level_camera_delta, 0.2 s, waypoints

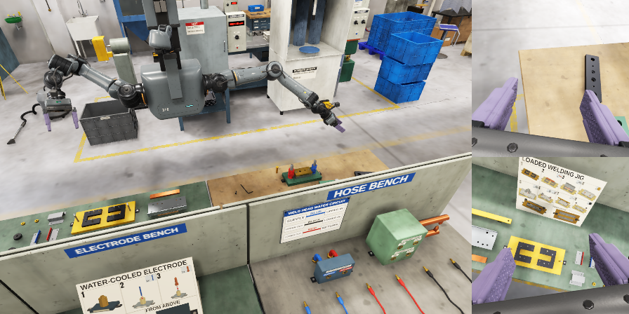R -787 628 1034, 15 81 -57, -77 -26 -58, 94. L 648 957 1497, 78 62 -6, -8 0 -100, 80. Base. Camera 2072, -2 62 78, 100 3 0

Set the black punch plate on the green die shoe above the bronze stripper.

R500500500 L502507502500500499500 B500500500
